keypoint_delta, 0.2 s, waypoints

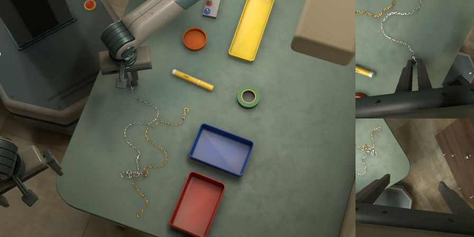R -369 1321 273, 0 100 0, -86 0 -52, 128. L -170 1519 606, 0 100 0, -99 0 -13, 12. Camera 1537, -3 95 31, 100 3 0

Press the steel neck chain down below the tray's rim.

R501500501500500499500500499 L530390430512500502488500499
